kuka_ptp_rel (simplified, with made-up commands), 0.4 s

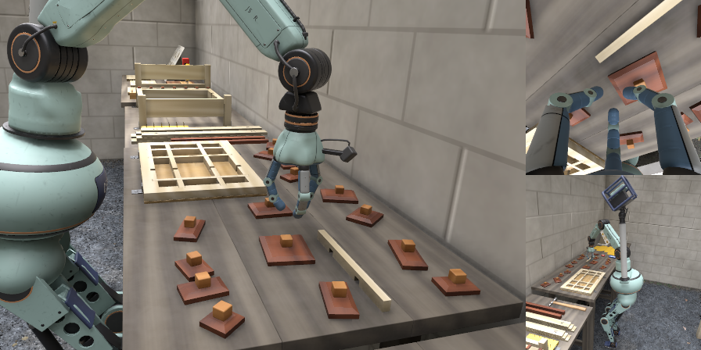R joints 39 41 87 8 46 111, 422 -354 73, 0 2 -100, -91 -41 -1, 34, tips 0 -25 147, 21 12 146, -22 13 147. Torso joints 270. Base. Camera 129 -1072 388, 29 90 -32, 96 -29 4

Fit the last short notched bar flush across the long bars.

PTP_REL {A1 3.31, A2 11.06, A3 -22.63, A4 -1.83, A5 11.66, A6 14.81}
GRIP(34.9)
